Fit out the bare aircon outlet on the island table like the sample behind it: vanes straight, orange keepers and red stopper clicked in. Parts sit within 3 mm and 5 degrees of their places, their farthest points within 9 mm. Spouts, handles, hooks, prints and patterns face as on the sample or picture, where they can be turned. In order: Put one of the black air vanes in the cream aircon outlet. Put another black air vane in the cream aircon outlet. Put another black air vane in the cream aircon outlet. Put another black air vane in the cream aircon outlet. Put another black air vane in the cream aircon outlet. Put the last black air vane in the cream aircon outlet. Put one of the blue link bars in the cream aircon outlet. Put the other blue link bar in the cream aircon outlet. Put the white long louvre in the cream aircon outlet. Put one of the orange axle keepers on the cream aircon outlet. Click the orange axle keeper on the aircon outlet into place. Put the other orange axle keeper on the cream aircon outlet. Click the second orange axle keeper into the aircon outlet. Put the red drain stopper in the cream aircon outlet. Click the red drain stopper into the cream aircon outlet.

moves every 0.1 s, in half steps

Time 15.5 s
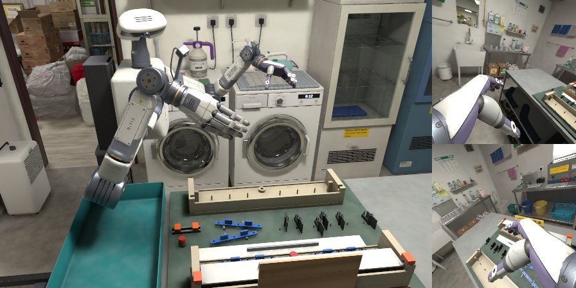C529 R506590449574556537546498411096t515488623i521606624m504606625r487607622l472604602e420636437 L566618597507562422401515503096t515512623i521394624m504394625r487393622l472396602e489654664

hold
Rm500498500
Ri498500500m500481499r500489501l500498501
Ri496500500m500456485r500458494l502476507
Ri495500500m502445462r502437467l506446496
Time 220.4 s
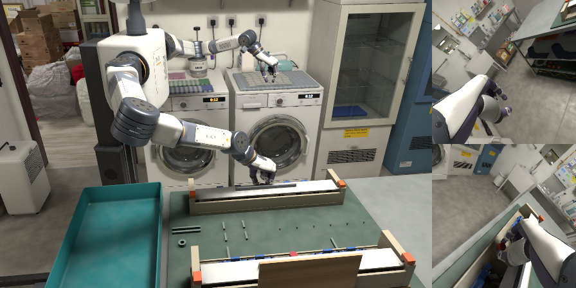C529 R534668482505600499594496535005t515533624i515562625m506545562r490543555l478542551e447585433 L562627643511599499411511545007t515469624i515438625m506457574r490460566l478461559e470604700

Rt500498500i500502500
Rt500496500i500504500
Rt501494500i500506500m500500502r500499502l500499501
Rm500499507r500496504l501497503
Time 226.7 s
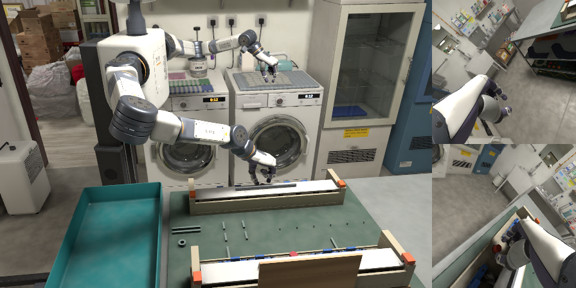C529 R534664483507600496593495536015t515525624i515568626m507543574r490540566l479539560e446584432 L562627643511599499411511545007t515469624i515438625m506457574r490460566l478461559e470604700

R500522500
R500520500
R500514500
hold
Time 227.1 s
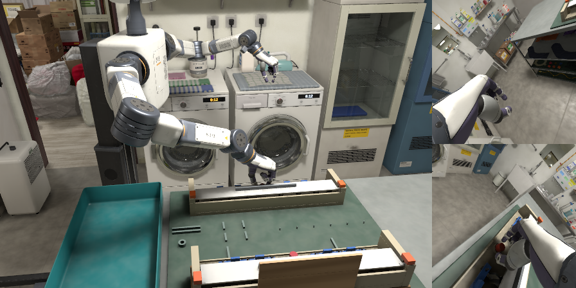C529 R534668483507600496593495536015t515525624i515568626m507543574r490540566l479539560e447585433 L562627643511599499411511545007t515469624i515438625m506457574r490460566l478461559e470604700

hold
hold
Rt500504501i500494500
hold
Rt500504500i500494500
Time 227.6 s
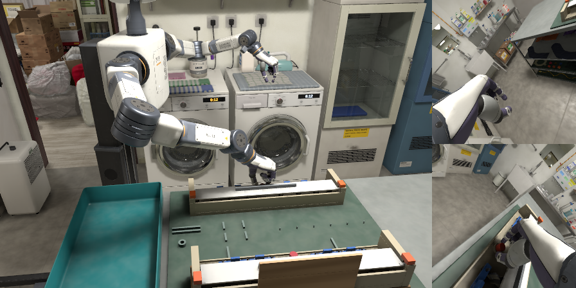C529 R534668483507600496593495536010t515528625i515563626m507543574r490540566l479539560e447585433 L562627643511599499411511545007t515469624i515438625m506457574r490460566l478461559e470604700

Rt500506500i501494500
Rt500506500
Rt500501499i501497499
Rt500505498i501492497l500500499
Rt501511496i502487495m500500497r500500497l501500498
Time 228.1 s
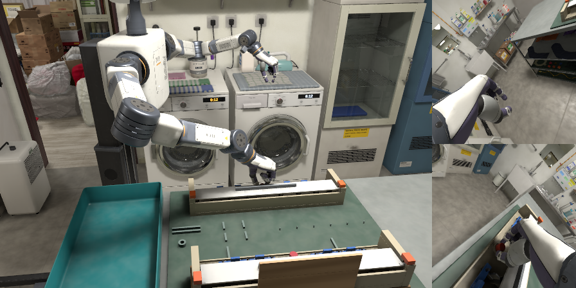C529 R534668483507600496593495536007t515531624i516562626m507543574r490540566l479539559e447585433 L562627643511599499411511545007t515469624i515438625m506457574r490460566l478461559e470604700

Rt501515496i502484495l501500497
R498500499m500500497r500500497
R498498499t501514496m500500497r500500497l501500497
R498496499m500500497r500500497
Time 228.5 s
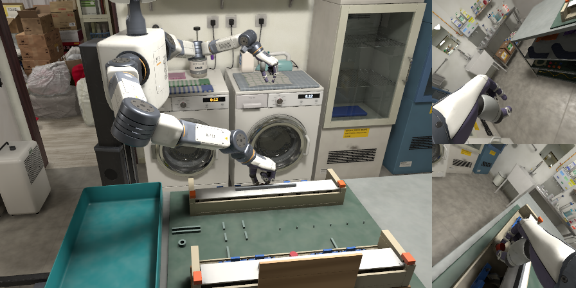C529 R534668483507600496593495536005t515532624i515561626m507544570r490540562l479539556e447585433 L562627643511599499411511545007t515469624i515438625m506457574r490460566l478461559e470604700

Rm500500497r500500497l500501498
R500496500m500500497r500500497l500500498
hold
Rm500500497r500501498l500501498
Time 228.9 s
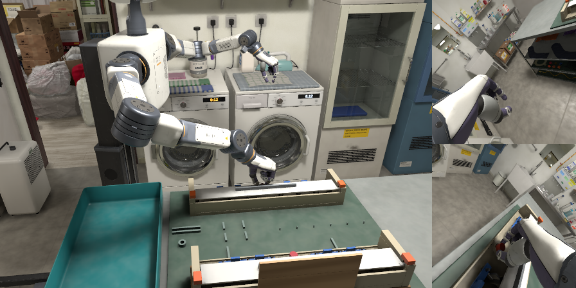C529 R534668483507600496593495536005t515532624i515561626m507544566r491540559l479539553e447585433 L562627643511599499411511545007t515469624i515438625m506457574r490460566l478461559e470604700

hold
hold
R498496499t501507498i502491497
Rt500501500i500499500m500500501r500499500l500499501
Rt500498500i500502500
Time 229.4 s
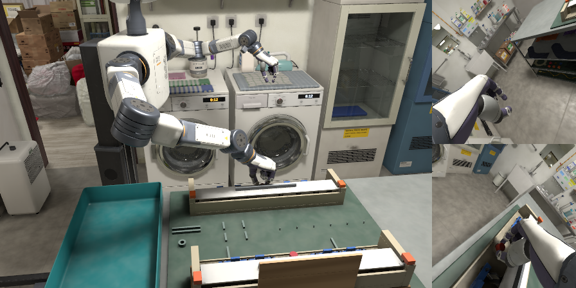C529 R534668483507600496593495536007t515531625i516562626m507544565r491540558l479540553e447585433 L562627643511599499411511545007t515469624i515438625m506457574r490460566l478461559e470604700

R500496500t500496500i499504500
Rt500492500i499508499m500500502r500500502l500500501
Rt500494500l500500503
Rt500497500i500504500m500500502r499501504
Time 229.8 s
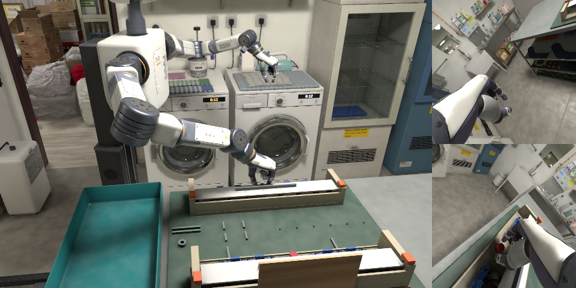C529 R534667483507600496593495536018t515524625i515570625m507544567r491540560l478539555e447585433 L562627643511599499411511545007t515469624i515438625m506457574r490460566l478461559e470604700

Rm499500502r500500504
R500496500i500499500m499500506r500500502l500500502
R498486499m500500506r500500502
R498470499m500500505r500500502l500500502
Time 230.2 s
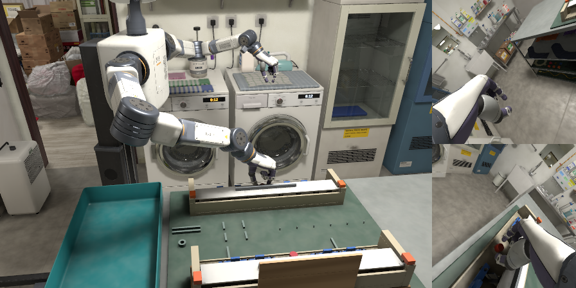C529 R534666483507600496593495536017t515524625i515570626m506543572r491540563l478539557e447585433 L562627643511599499411511545007t515469624i515438625m506457574r490460566l478461559e470604700

R500448500
R498430501498502499500r500500502l501500502e483472493
R494418505499504498500e476470495
R481416513495510496500
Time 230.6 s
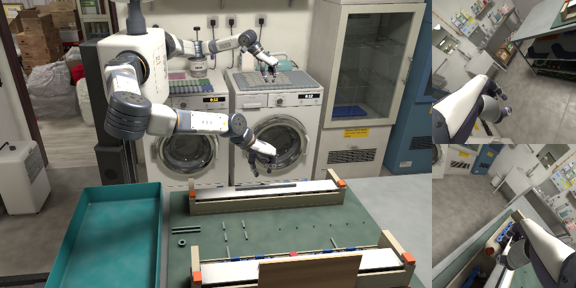C529 R534653483508600495594494534017t515524625i515570626m506543574r491540565l479539559e443580432 L562627643511599499411511545007t515469624i515438625m506457574r490460566l478461559e470604700

R466422523489518495500
R452430533482526490500
R446442540478532489500
R448454539481532488500
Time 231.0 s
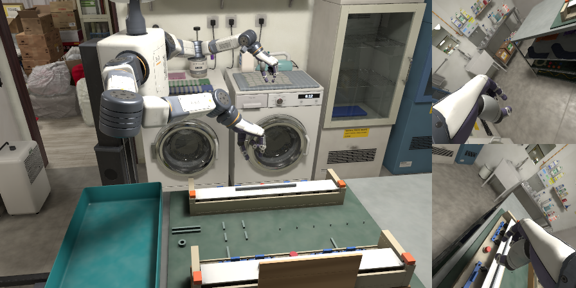C529 R525640488512598482598491519017t515524625i515570626m506543574r490540566l479539559e440578431 L562627643511599499411511545007t515469624i515438625m506457574r490460566l478461559e470604700

R453464536482528490500
R463472526486522492500
R473482519489516495500e531488507
R484490510
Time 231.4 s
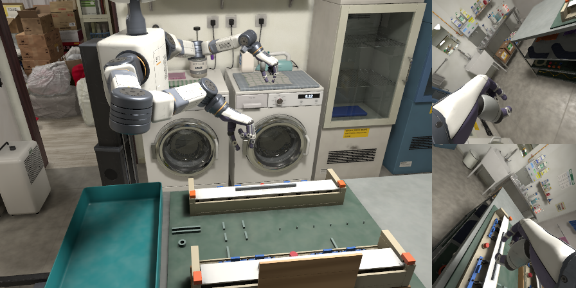C529 R518635493515595472599486506017t515524625i515570626m506543574r490540566l479539559e446577432 L562627643511599499411511545007t515469624i515438625m506457574r490460566l478461559e470604700

R494496505496504499500
hold
hold
R500500500
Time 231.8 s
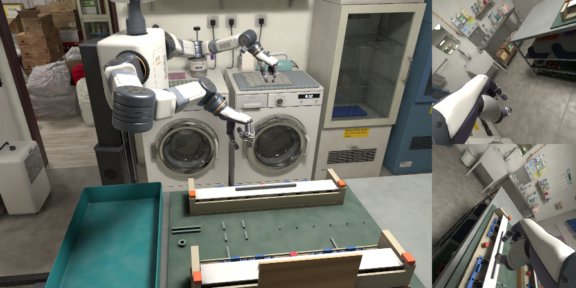C529 R518635493515595471599486505017t515524625i515570626m506543574r490540566l479539559e447577433 L562627643511599499411511545007t515469624i515438625m506457574r490460566l478461559e470604700

hold
hold
hold
hold
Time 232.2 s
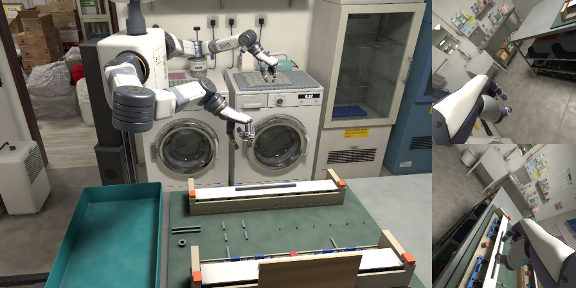C529 R518634493515595471599486505017t515524625i515570626m506543574r490540566l479539559e447576433 L562627643511599499411511545007t515469624i515438625m506457574r490460566l478461559e470604700

hold
hold
hold
hold
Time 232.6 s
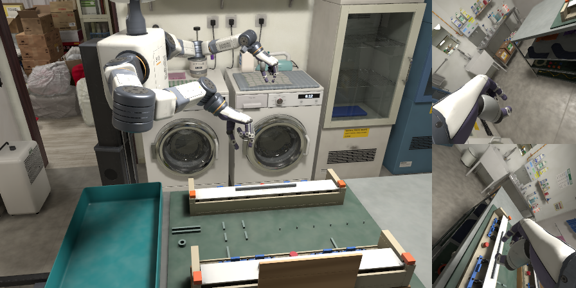C529 R518634493515595471599486505017t515524625i515570626m506543574r490540566l479539559e447576433 L562627643511599499411511545007t515469624i515438625m506457574r490460566l478461559e470604700

done
